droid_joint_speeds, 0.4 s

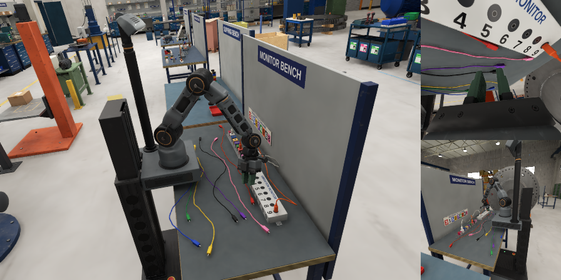R joints 27 30 118 -40 40 -32, 379 -248 105, -20 -37 -91, 63 -76 17, 24. Torso joints 573. Base. Camera 104 -1137 853, 12 86 -49, 98 -18 -8

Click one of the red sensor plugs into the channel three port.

[-0.18, 0.01, 0.22, -0.86, -0.07, 0.43, 0.75, 0.000, 0.000, 0.000, 0.000]
